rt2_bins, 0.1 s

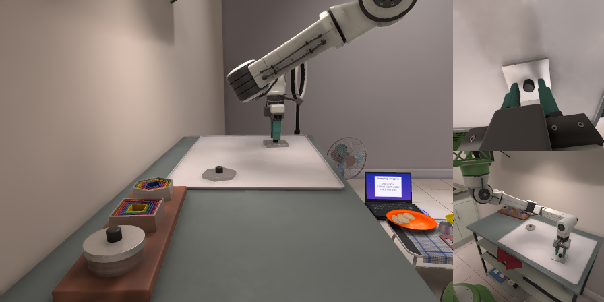R 625 -389 39, 0 0 -100, 33 -95 0, 35. Base. Camera 446 818 289, 29 -92 -25, -96 -29 -3

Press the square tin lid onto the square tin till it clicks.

0 128 127 125 128 128 128 160 128 128 128
